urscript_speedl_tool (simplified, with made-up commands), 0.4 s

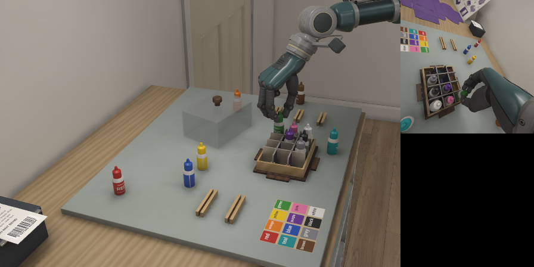R 161 493 968, 3 100 -3, -93 2 -38, 12, tips 16 33 124, 24 60 125, 7 60 124, -10 42 57, -21 41 52. Base. Camera 596, -2 48 87, 100 5 0

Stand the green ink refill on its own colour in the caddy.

speedl(in_tool([-0.002, 0.000, 0.049, 0.00, 0.00, 0.00]), a=5)
rq_move(255)
set_thumb([0.000, 0.000, 0.000])
set_index([0.000, 0.000, 0.000])
set_middle([0.000, 0.000, 0.000])
set_ring([0.000, 0.000, 0.000])
set_little([0.000, 0.000, 0.000])
set_base([0.000, 0.000, 0.000])
